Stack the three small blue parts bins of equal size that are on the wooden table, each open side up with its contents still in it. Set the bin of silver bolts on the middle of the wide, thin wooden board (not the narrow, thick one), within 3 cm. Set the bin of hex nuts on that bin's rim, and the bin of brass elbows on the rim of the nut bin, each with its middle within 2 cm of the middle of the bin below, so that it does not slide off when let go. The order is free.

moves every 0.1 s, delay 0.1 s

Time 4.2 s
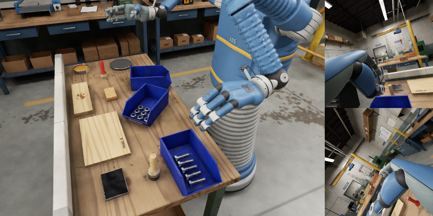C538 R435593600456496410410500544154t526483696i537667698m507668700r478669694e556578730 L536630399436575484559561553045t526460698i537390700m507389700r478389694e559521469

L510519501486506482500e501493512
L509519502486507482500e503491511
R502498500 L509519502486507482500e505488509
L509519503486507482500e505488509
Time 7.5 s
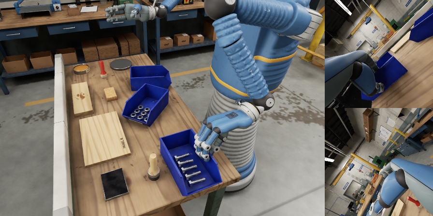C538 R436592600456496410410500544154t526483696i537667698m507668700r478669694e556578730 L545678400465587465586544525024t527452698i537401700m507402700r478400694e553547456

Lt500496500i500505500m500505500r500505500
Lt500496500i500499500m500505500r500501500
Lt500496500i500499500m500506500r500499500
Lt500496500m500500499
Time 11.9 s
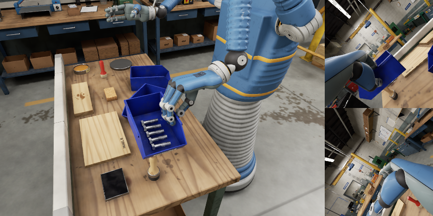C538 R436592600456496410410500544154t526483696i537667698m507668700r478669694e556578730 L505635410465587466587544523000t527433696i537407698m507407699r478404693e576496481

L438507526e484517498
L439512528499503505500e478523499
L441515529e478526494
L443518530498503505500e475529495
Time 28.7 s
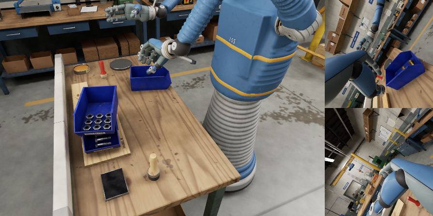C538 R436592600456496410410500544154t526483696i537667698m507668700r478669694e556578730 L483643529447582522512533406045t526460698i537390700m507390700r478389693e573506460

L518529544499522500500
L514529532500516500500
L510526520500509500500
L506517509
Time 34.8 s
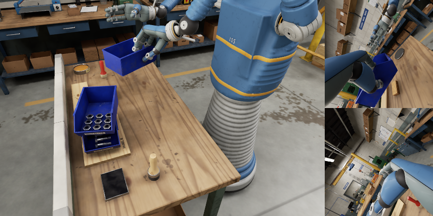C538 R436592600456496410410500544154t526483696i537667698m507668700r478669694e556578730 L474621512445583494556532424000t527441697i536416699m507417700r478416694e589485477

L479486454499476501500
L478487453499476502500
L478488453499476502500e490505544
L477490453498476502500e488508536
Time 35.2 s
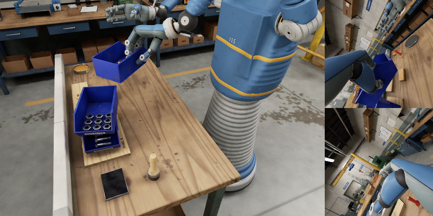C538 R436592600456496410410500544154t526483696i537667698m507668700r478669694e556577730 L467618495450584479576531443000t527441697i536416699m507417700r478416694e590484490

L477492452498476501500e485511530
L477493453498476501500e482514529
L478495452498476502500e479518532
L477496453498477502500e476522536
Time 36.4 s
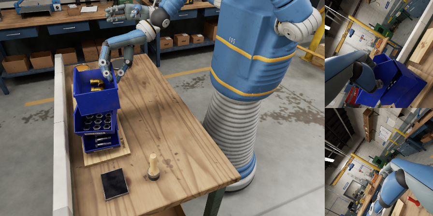C538 R436592600456496410410500544154t526483696i537667698m507668700r478669694e556578730 L446619452478585451596529507000t527441698i537415699m507417700r478417693e573499507

Le489510490
L501499498e492508497
Le493507500
L502497500499500502500e494507501
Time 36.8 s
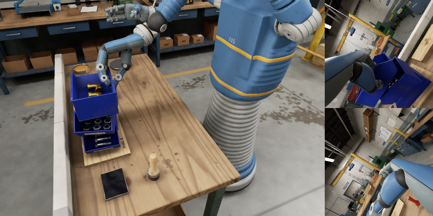C538 R436592600456496410410500544154t526483696i537667698m507668700r478669694e556577730 L445620449478584450595529508000t527441698i537415699m507417700r478417693e572500504

Le493508501
Le494508502
L502497499499500501500e494507502
Le494507503
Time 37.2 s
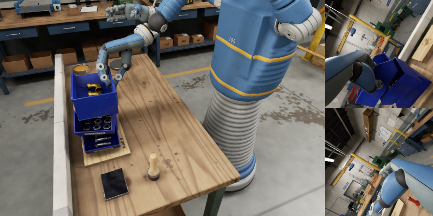C538 R436592600456496410410500544154t526483696i537667698m507668700r478669694e556578730 L445620449478584450595530508000t527441698i537415699m507417700r478417693e572500504

L502498500e493507500
L502504500498500502500t499473490i499512495m501511494e491509491
L502512500e488511481
L502514500498500502500e488512478
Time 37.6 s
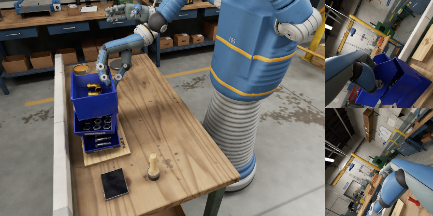C538 R436592600456496410410500544154t526483696i537667698m507668700r478669694e556578730 L445621449478583449595530508000t527441698i536415699m507418700r478417693e571500501

L501512499e489512481
Le492510489
hold
L503499500
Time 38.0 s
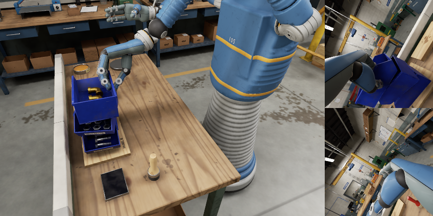C538 R436592600456496410410500544154t526483696i537667698m507668700r478669694e556578730 L445625449477582448595531507000t526441698i536415699m507418700r478417693e570502496

hold
hold
L502500499500500500500t499481494i500509497m501508496r500502499
Lt500494498i500503499m500502499r500501500
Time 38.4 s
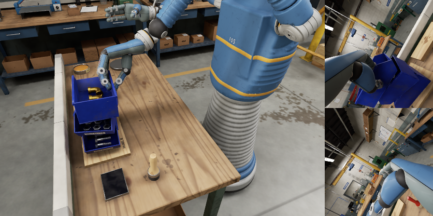C538 R436592600456496410410500544154t526483696i537667698m507668700r478669694e556578730 L445625449477582448595531507000t526441698i536415699m507417700r478417693e570502496

Lt500501500i500499500m500499500r500499500
Lt500502500i500498500m500498500r500498500
Lt500503500i500497500m500497500r500497499
L502500500t500504500i500495500m500495500r500495500
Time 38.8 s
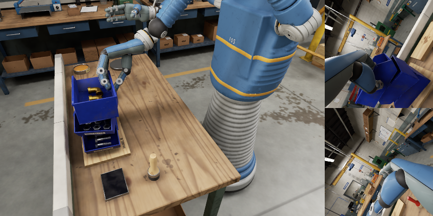C538 R436592600456496410410500544154t526483696i537667698m507668700r478669694e556578730 L445626449478582448595531507005t526444698i536412699m506414700r478414693e570502496

Lt500513500i500485500m500485499r500484500
Lt500513500i500484500m501486499r500484500
Lt500507500m501486500r500487500
Lr500493500
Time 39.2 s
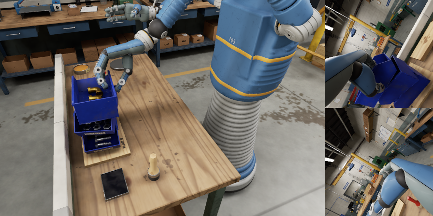C538 R436592600456496410410500544154t526483696i537667698m507668700r478669694e556578730 L445626449477582448595531507033t526456698i536396699m507399699r478397693e570502496

hold
hold
L502496498t500505500i501495500m500495500r500495500e496504499
L502487499t500513500i501487500m500487500r500487500e500499495
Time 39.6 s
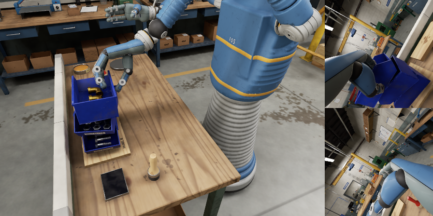C538 R436592600456496410410500544154t526483696i537667698m507668700r478669694e556578730 L445626449477582448595531507037t526456698i537394699m507394700r478392693e570502496

L502473499t500518500i500482500m500483500r500484500e507491490
L503456499m500487500r500487500e516483484
L506443499r500494500e523477481
L516438502e531471490
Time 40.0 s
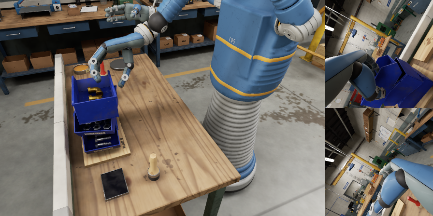C538 R436592600456496410410500544154t526483696i537667698m507668700r478669694e556578730 L445614449477582447595531507071t526474698i537376699m507376700r478376693e576495490

L529441505
L544451508
L556463511
L562475511
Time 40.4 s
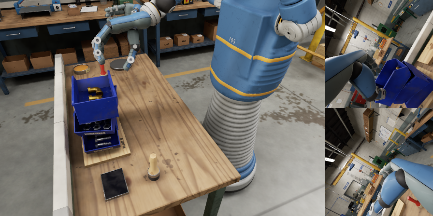C538 R436592600456496410410500544154t526483696i537667698m507668700r478669694e556578730 L457596452476582448595532507072t526474698i537376699m507376700r478376693e592482491

L561485510e539476509
L551493508e529483508
L538498505
L523501502
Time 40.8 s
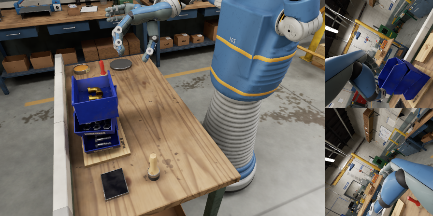C538 R436592600456496410410500544154t526483696i537667698m507668700r478669694e556577730 L474591456475581448594533506072t526474698i537376699m507376700r478376693e606474490

hold
hold
hold
hold
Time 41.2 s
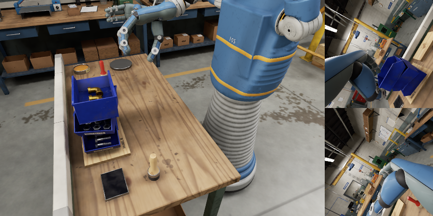C538 R436592600456496410410500544154t526483696i537667698m507668700r478669694e556577730 L476592456477582448595531507072t526474698i537376699m507376700r478376693e607473492

hold
hold
L503499498
hold
hold
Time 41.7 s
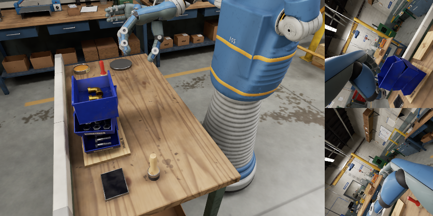C538 R436592600456496410410500544154t526483696i537667698m507668700r478669694e556577730 L477592456477582448595531507072t526474698i537376699m507376700r478376693e607473492

hold
hold
hold
hold
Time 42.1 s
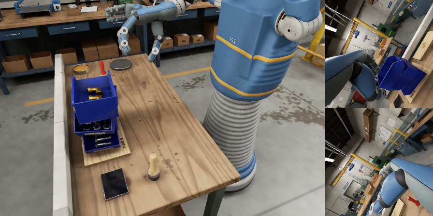C538 R436592600456496410410500544154t526483696i537667698m507668700r478669694e556577730 L477592456477582448595531507072t526474698i537376699m507376700r478376693e608473492

L502499499
hold
hold
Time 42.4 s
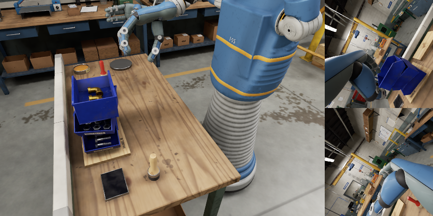C538 R436592600456496410410500544154t526483696i537667698m507668700r478669694e556577730 L477592456477582448595531507072t526474698i537376699m507376700r478376693e607473492

hold
hold
hold
hold
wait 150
done
